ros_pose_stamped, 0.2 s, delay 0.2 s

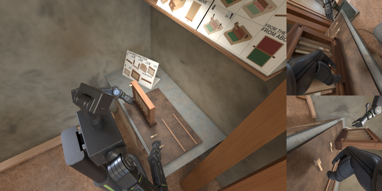R 374 -76 83, 66 0 -75, 0 100 1, 13, tips 13 20 104, 13 55 105, 5 36 62, -9 34 55, -18 33 50. L 332 372 140, 29 18 -94, -46 89 3, 13, tips 12 -21 105, 13 -58 106, 6 -36 62, -8 -34 56, -18 -32 50. Base. Camera 112 -436 1278, 25 57 -78, 88 -46 -5
right_pose: {position: {x: 0.3739, y: -0.0755, z: 0.0829}, orientation: {x: 0.003, y: 0.937, z: 0.002, w: 0.350}}
right_gripper: {position: 0.0129}
right_thumb: {thumb_x: 0.0127, thumb_y: 0.0202, thumb_z: 0.1041}
right_index: {index_x: 0.0133, index_y: 0.0548, index_z: 0.1047}
right_middle: {middle_x: 0.0052, middle_y: 0.0364, middle_z: 0.0616}
right_ring: {ring_x: -0.0086, ring_y: 0.0337, ring_z: 0.0553}
right_little: {little_x: -0.0178, little_y: 0.0331, little_z: 0.0496}
left_pose: {position: {x: 0.3321, y: 0.3720, z: 0.1397}, orientation: {x: -0.228, y: 0.958, z: 0.056, w: 0.163}}
left_gripper: {position: 0.0135}
left_thumb: {thumb_x: 0.0123, thumb_y: -0.0209, thumb_z: 0.1046}
left_index: {index_x: 0.0126, index_y: -0.0580, index_z: 0.1056}
left_middle: {middle_x: 0.0056, middle_y: -0.0360, middle_z: 0.0620}
left_ring: {ring_x: -0.0082, ring_y: -0.0340, ring_z: 0.0556}
left_little: {little_x: -0.0182, little_y: -0.0325, little_z: 0.0500}
base: {forward: 0.0000, left: 0.0000, turn_left: 0.000}

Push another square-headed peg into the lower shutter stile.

right_pose: {position: {x: 0.3686, y: -0.0704, z: 0.0678}, orientation: {x: -0.008, y: 0.939, z: 0.004, w: 0.345}}
right_gripper: {position: 0.0133}
right_thumb: {thumb_x: 0.0129, thumb_y: 0.0207, thumb_z: 0.1051}
right_index: {index_x: 0.0123, index_y: 0.0576, index_z: 0.1048}
right_middle: {middle_x: 0.0052, middle_y: 0.0364, middle_z: 0.0627}
right_ring: {ring_x: -0.0084, ring_y: 0.0337, ring_z: 0.0563}
right_little: {little_x: -0.0174, little_y: 0.0331, little_z: 0.0502}
left_pose: {position: {x: 0.3322, y: 0.3717, z: 0.1398}, orientation: {x: -0.228, y: 0.958, z: 0.056, w: 0.163}}
left_gripper: {position: 0.0138}
left_thumb: {thumb_x: 0.0125, thumb_y: -0.0208, thumb_z: 0.1047}
left_index: {index_x: 0.0120, index_y: -0.0578, index_z: 0.1055}
left_middle: {middle_x: 0.0056, middle_y: -0.0362, middle_z: 0.0618}
left_ring: {ring_x: -0.0082, ring_y: -0.0339, ring_z: 0.0550}
left_little: {little_x: -0.0179, little_y: -0.0325, little_z: 0.0494}
base: {forward: 0.0000, left: -0.0001, turn_left: 0.000}
